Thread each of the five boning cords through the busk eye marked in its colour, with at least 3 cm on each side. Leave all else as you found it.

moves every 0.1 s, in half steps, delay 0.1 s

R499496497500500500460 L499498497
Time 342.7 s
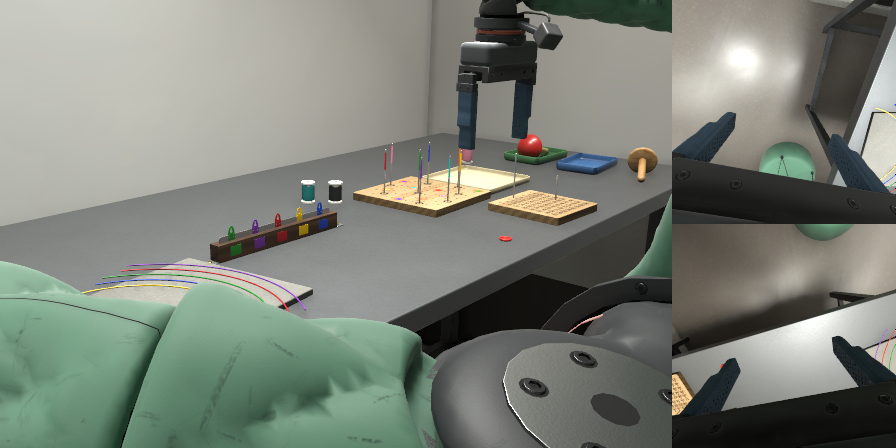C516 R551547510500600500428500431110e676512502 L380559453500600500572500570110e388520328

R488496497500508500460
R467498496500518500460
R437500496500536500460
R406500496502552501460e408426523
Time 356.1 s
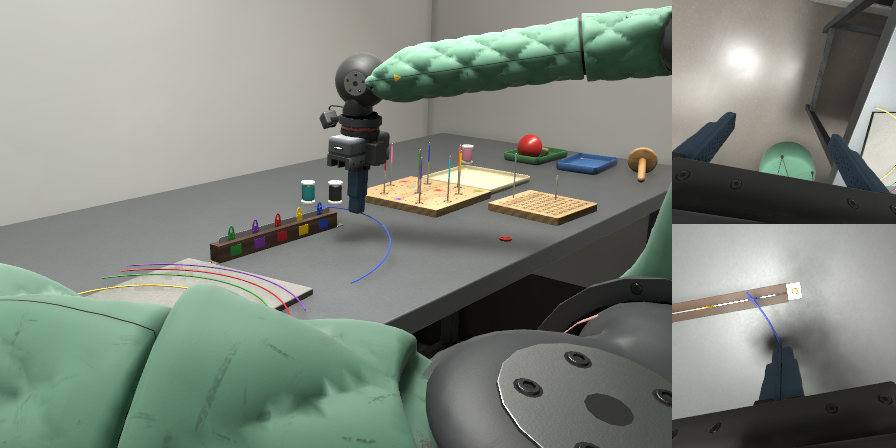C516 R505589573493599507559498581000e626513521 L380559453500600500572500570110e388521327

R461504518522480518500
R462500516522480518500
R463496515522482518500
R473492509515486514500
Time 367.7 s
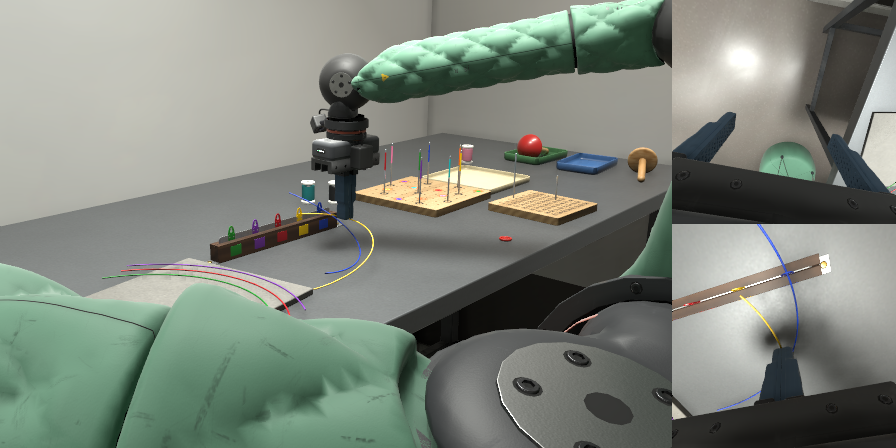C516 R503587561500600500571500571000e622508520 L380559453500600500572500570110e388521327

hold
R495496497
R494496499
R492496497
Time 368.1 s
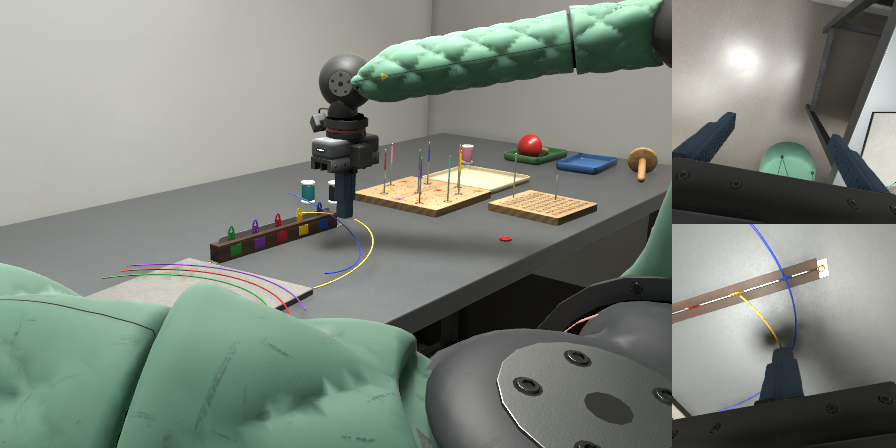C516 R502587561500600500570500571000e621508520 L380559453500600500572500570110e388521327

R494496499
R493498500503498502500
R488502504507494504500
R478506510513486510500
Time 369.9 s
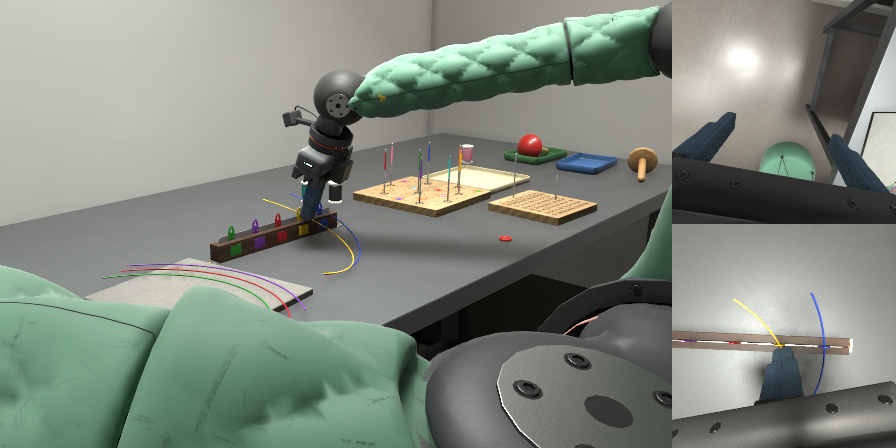C516 R487590568474594523545491589000e621512521 L380559453500600500572500570110e388521327

hold
hold
hold
hold
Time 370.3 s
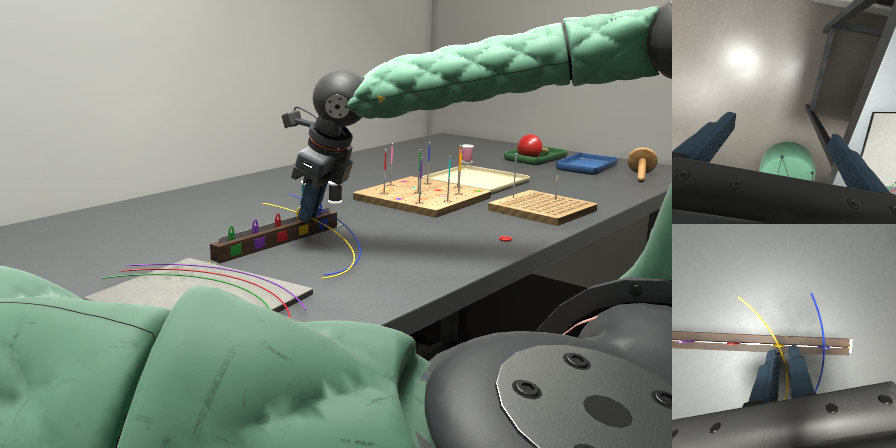C516 R487590569475594523545491589013e621511521 L380559453500600500572500570110e388521327

hold
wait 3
R502496497
hold
hold
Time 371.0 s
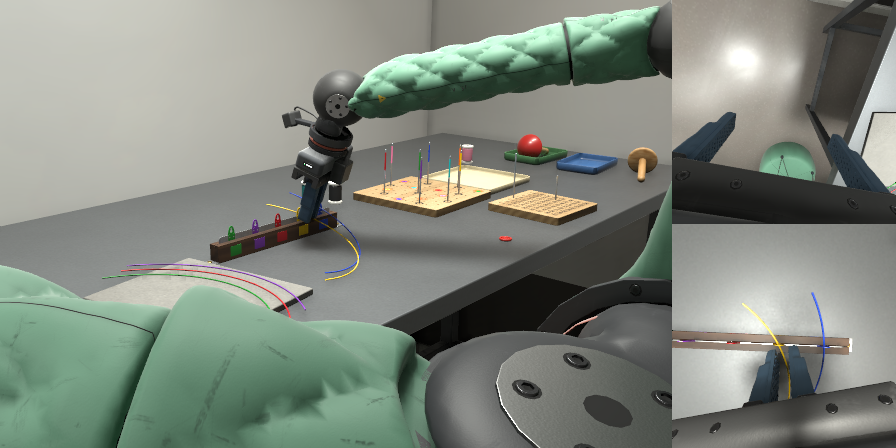C516 R487590568475594523545491589013e621511521 L380559453500600500572500570110e388521327

hold
R504476490
R504458479
R482454456499496497500
R454464434495490492500
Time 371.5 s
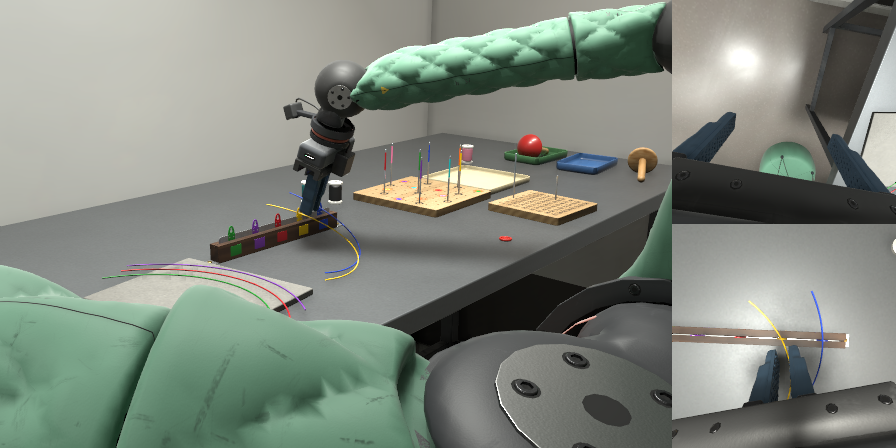C516 R487584564475594522545491589013e622509520 L380559453500600500572500570110e388521327

R432482425493486489500e412482502
R423494424491484488500e396484501
R421500423491482485500e392490499 L499498497
R423498424491482485500e389496497
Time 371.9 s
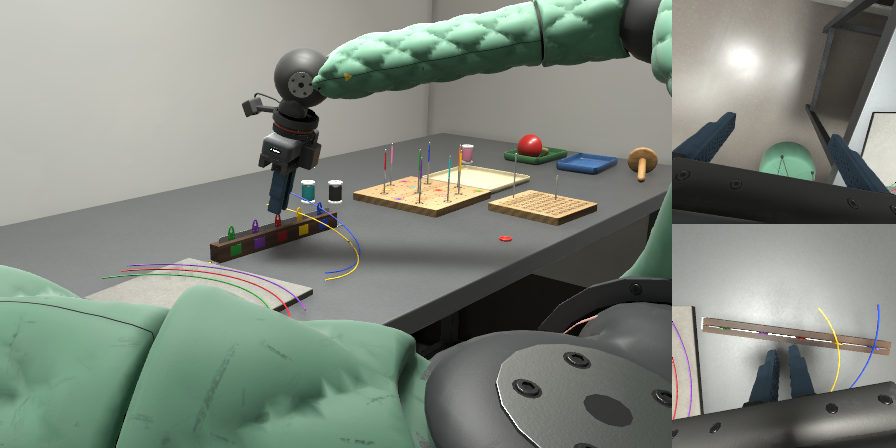C516 R472582549482597515534492594013e605505520 L380559453500600500572500569110e388521328

R425498423492484486500e388502494 L502496497
R425500423491484488500e389502490
R424500425490482486500
R425502428491482485500 L501496498
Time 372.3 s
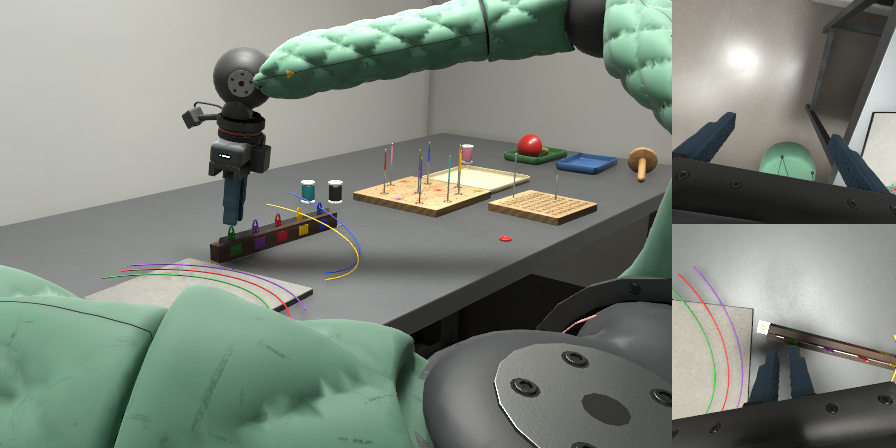C516 R454583532492600505520496598013e586503517 L380559453500600500572500570110e388521327

R428514427492484486500
R432524432491484488500
R449532449494490491500
R468530468498494496500 L503496499
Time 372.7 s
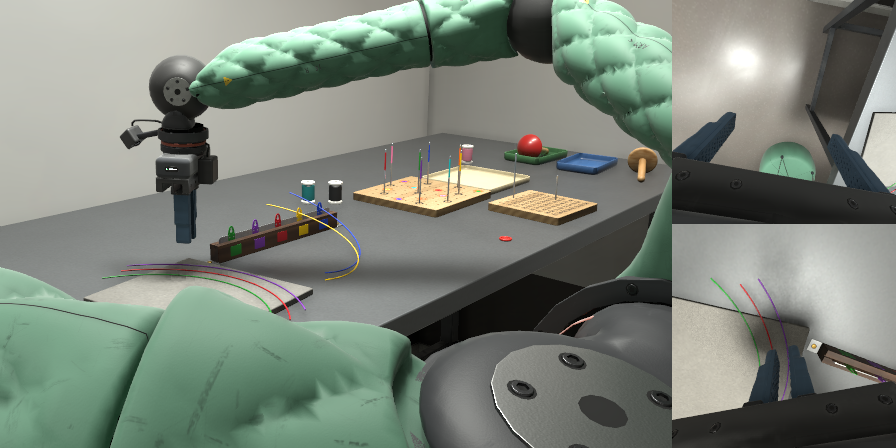C516 R441589520500600500511500599013e567506514 L380559453500600500572500569110e388521327

R488516485e464516494
hold
R503496499
hold
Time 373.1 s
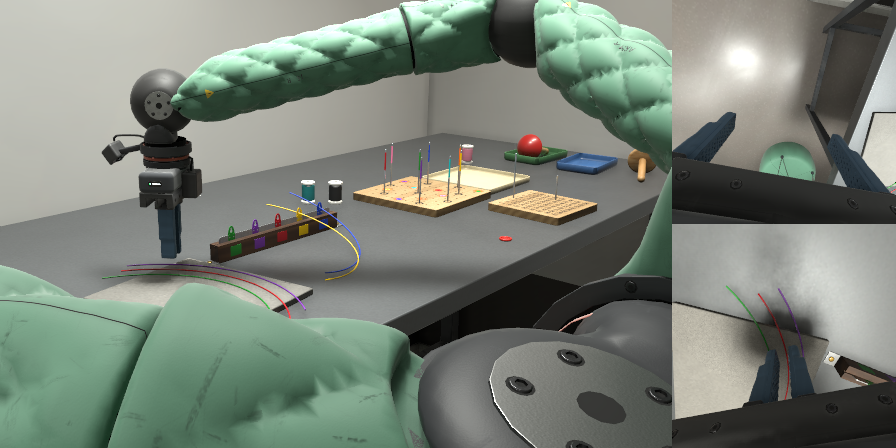C516 R440590519500600501510499600013e565506513 L380559453500600500572500570110e388520327

hold
hold
hold
R505496503
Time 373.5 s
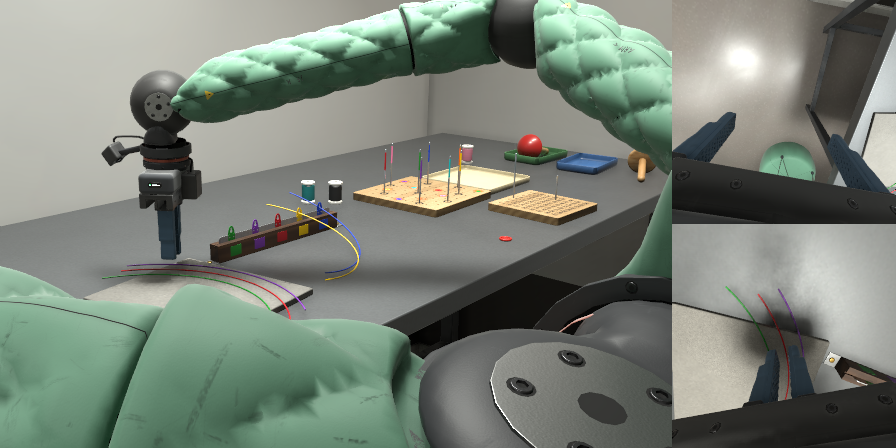C516 R440590519500600501510499600013e565506513 L380559453500600500572500570110e388520327

hold
R505498503 L503496499
hold
hold
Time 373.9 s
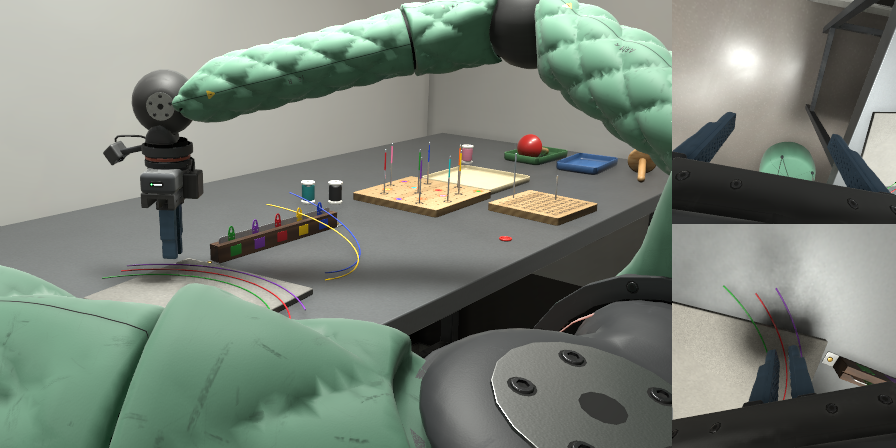C516 R440590520500600501510499600013e565506514 L380559453500600500572500570110e388520327

R503506499
R506516499500502500500
R506522499
R503520499
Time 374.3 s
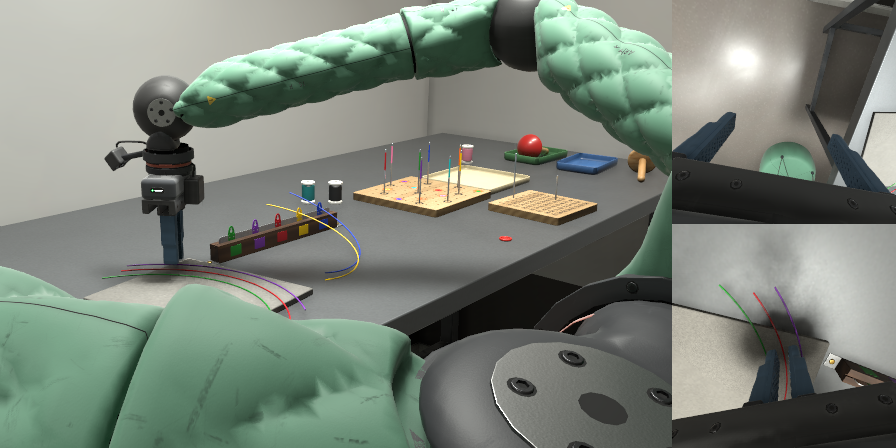C516 R441594519500600501511499599013e565508514 L380559453500600500572500569110e388520327

R503514499
R503506499
R503500499
R503500499500500500487
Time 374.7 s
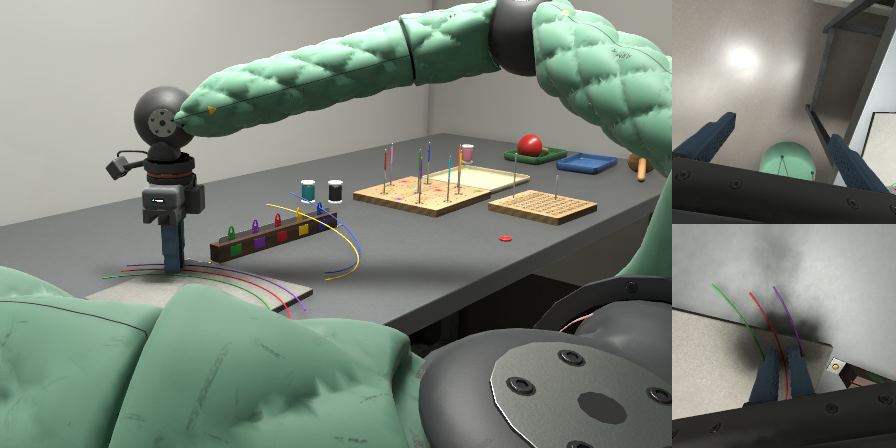C516 R441596519500600501511499599013e565509514 L380559453500600500572500570110e388520327

hold
hold
hold
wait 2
R503478499
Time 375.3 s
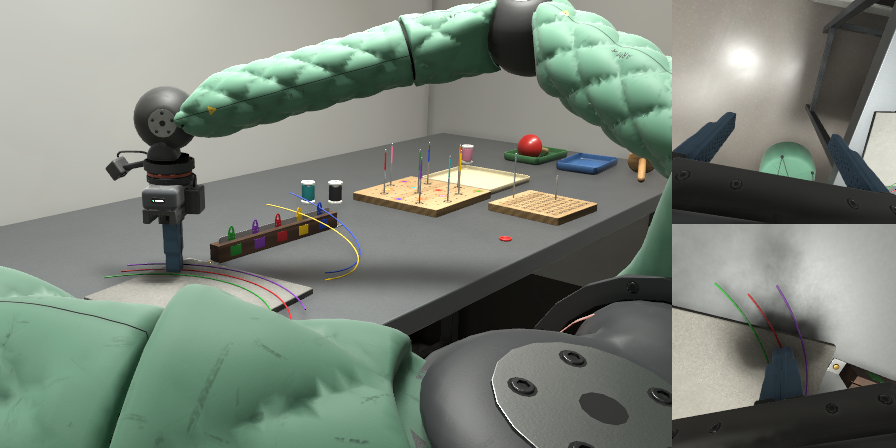C516 R441596519500600500511500599000e565509514 L380559453500600500572500570110e388520327

R504454498
R506424494
R510406492e500470488
R510394492e501464487
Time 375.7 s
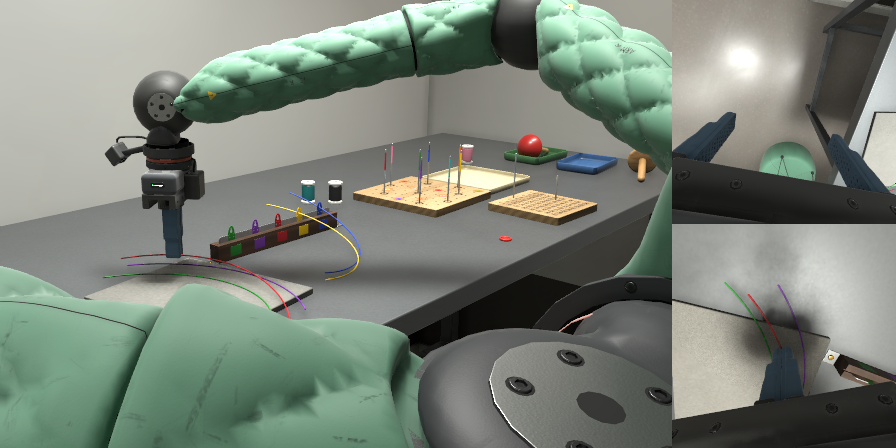C516 R442583519500600501511499599000e567503513 L380559453500600500572500569110e388521327

R512394491e501466487
R512394491498500499500e501468487
R512404491e497472486
R510420492
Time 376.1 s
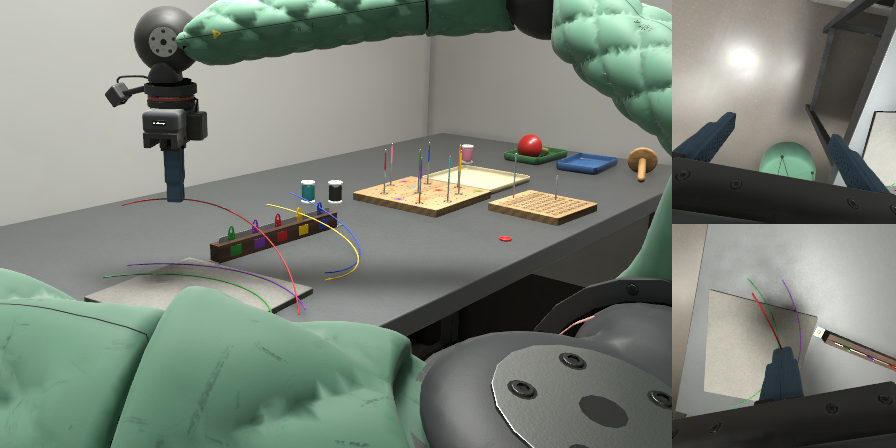C516 R443565517500600500511500599000e571494510 L380559453500600500572500570110e388521327

R508442491
R505470496
hold
hold
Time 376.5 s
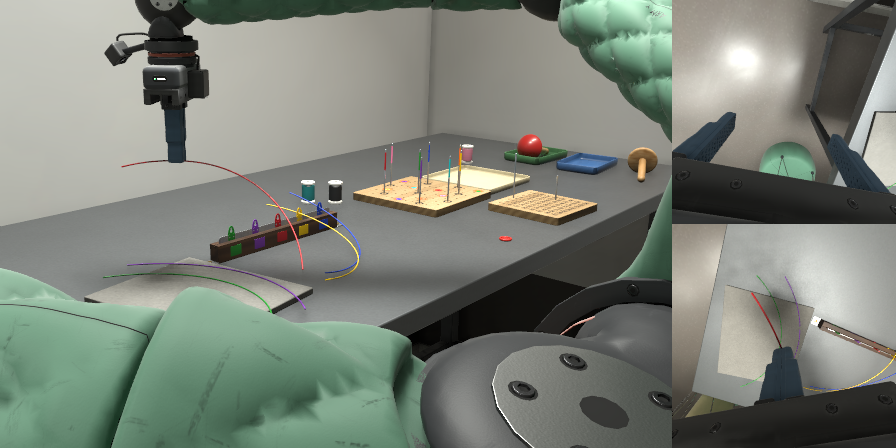C516 R444555516500600500511500599000e571491509 L380559453500600500572500570110e388521327

R503498499
hold
hold
R504496498
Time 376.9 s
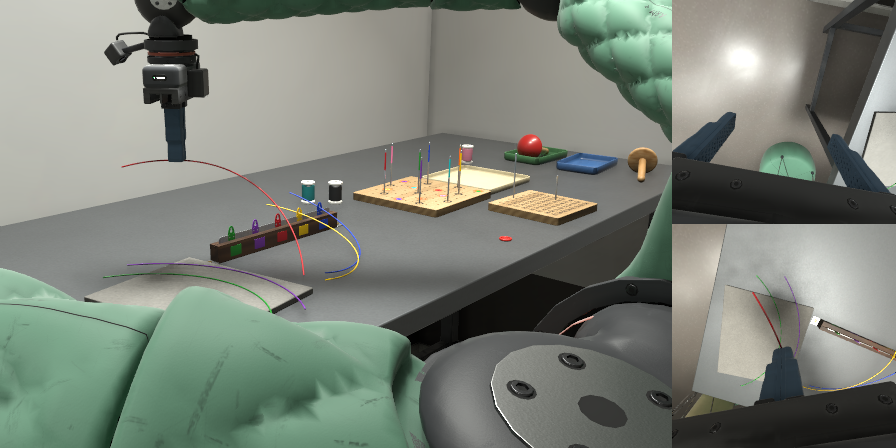C516 R444555516500600500511500599000e571491509 L380559453500600500572500569110e388521327

hold
hold
hold
hold
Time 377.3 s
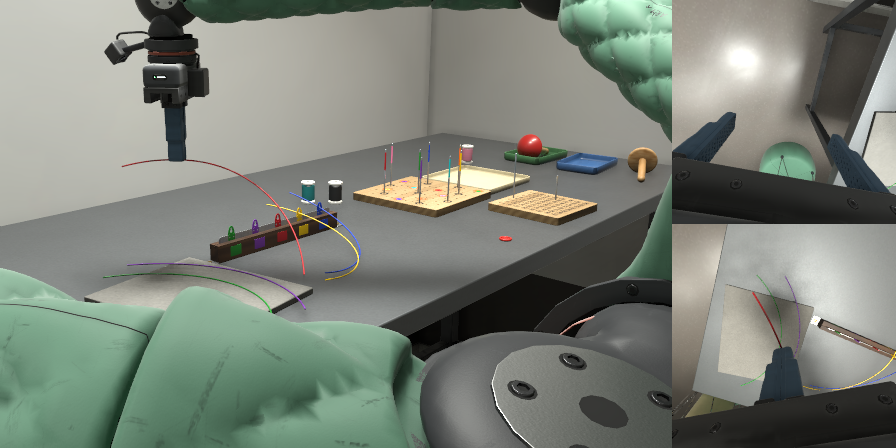C516 R444555516500600500511500599000e572491509 L380559453500600500572500570110e388521327

R517496506
R537496516
R561496531499506502500 L504496500
R578498541499512502500e557510519
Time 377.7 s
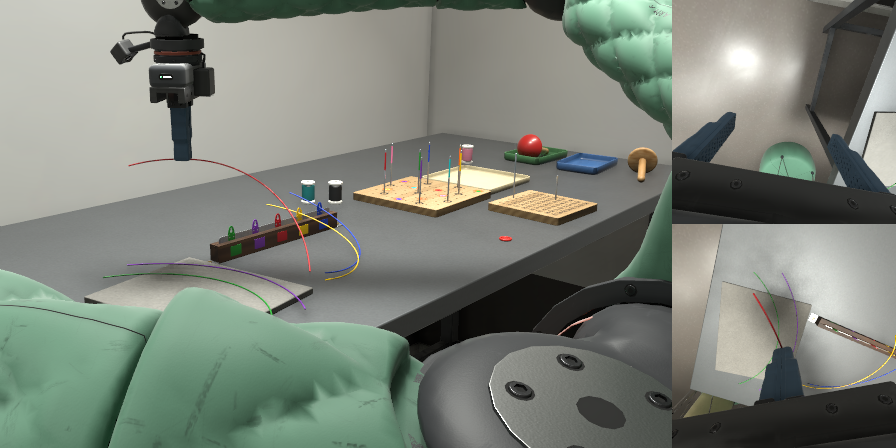C516 R451555519500600500512500599000e578491511 L380559453500600500572500569110e388521327

R593498548500518500500e568508516
R598496551500522500500e572510517
R599500552500526500500e573516515
R598502551500526500500e571516514
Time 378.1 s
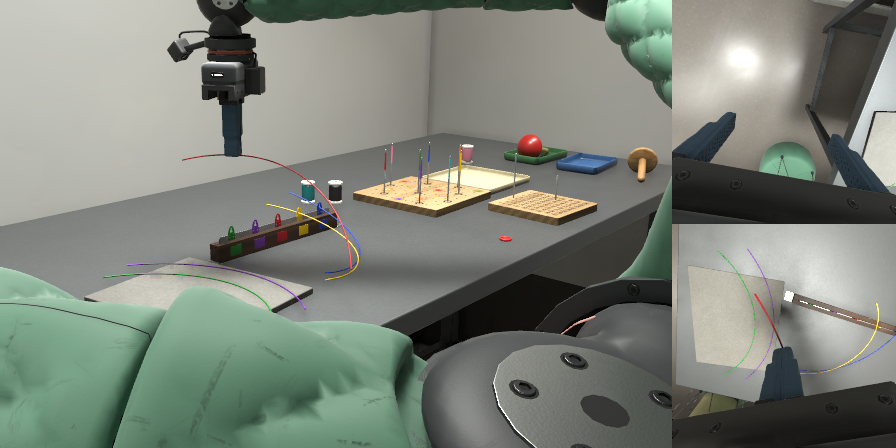C516 R467555528500600500524500597000e596491514 L380559453500600500572500570110e388521327

R597518553500528500500e570524513 L501498498
R590534551500526500500e560530514
R579554547500526500500e550538514
R571570542498526499500e540542515
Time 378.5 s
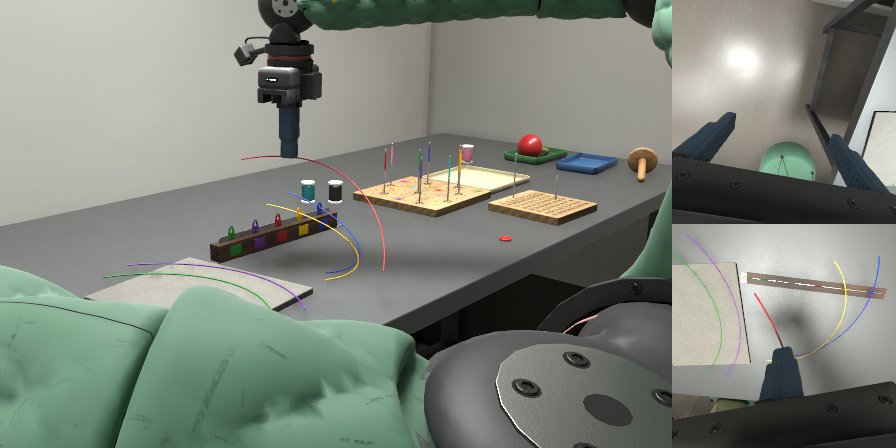C516 R488562540499600500545501589000e613496516 L380559453500600500572500570110e388521327

R557582538500526500500e524542515
R547590534501524498500e515542514
R528584531501516498500e493540515
R512574531e479538515
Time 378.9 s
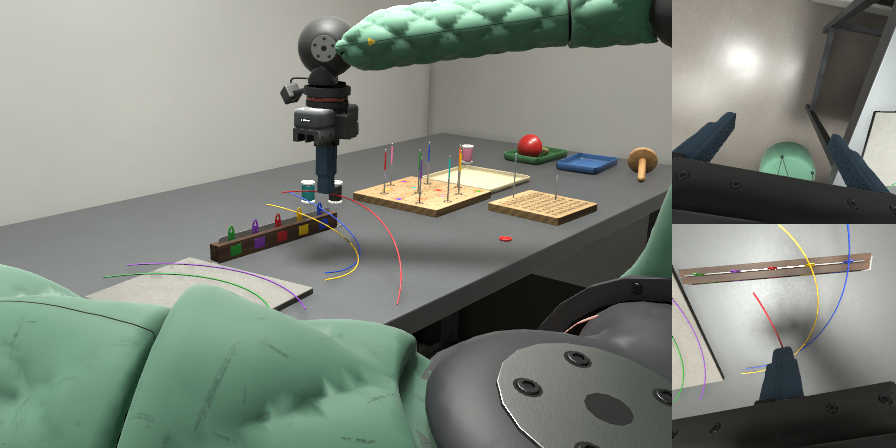C516 R497578547500600500558500582000e620504519 L380559453500600500572500570110e388521327

R491548522e464528513
R481524512e457516509
R482504503
hold
